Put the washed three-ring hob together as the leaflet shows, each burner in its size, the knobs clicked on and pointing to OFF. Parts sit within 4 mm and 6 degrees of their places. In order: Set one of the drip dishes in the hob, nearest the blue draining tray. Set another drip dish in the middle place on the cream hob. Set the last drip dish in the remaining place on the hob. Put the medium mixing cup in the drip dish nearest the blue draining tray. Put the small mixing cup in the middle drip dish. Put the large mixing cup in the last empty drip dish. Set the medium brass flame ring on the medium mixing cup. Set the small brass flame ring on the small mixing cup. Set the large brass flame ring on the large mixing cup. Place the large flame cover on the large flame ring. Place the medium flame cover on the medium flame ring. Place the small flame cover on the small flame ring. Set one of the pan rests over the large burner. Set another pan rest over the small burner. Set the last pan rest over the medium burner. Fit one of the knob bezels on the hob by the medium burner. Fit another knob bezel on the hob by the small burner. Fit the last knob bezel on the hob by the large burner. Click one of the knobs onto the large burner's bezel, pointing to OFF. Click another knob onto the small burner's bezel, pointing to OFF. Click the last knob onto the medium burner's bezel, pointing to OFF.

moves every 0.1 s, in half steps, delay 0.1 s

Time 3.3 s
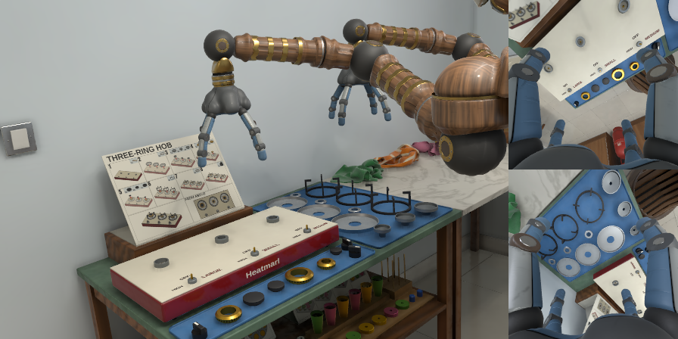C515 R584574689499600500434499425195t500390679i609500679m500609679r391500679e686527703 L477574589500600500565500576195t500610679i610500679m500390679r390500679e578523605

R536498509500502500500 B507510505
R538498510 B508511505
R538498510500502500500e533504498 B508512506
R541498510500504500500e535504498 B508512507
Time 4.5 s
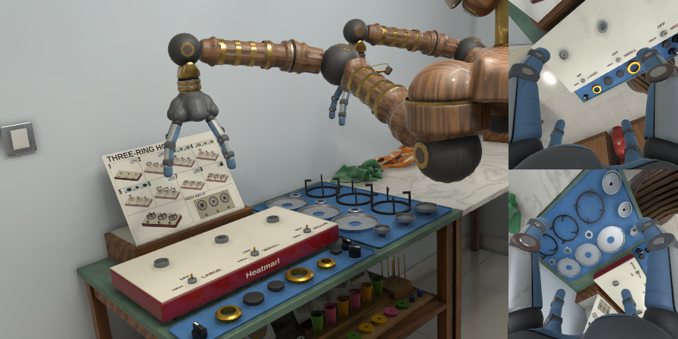C515 R585575689499600500434499425195t500390679i609500679m500609679r391500679e686531697 L456574573500600500560500580195t500610679i610500679m500390679r390500679e556523595

R548498514e542510493 B509514508
R550498512500502500500e542508490 B509514507
R552498512500504500500 B510514507
R551498513 B510514507
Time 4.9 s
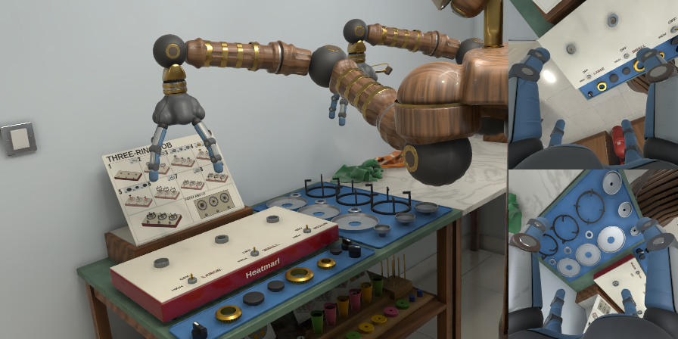C515 R585574689499600500434500425195t500390679i609500679m500609679r391500679e686532694 L448574566500600500558500581195t500610679i610500679m500390679r390500679e548523590

R545498514498504499500 B509514508
R547498512 B509514508
R548498511501502498500e539508488 B509513507
R547498512501504498500e537504486 B509513506
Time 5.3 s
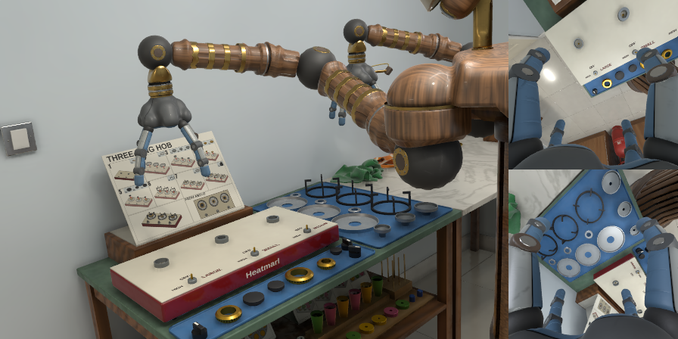C515 R585575689499600499434499425195t500390679i609500679m500609679r391500679e685535690 L440574559500600500556500583195t500610679i610500679m500390679r390500679e539523586

R544498513e533506488 B509513507
R542498511500502500500 B508512507
R541498510 B508511506
R541498510501502498500 B508511506
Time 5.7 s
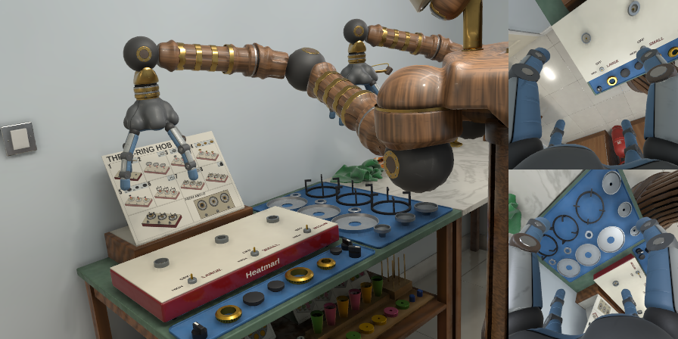C515 R585575689499600500434500425195t500390679i609500679m500609679r391500679e685537685 L434574553500600500555500584195t500610679i610500679m500390679r390500679e532523581

R539498509501504498500 B507511506
R535498508 B507511506
R535496508500502500500 B507510505
R531498507500502500500e522504489 B506509504
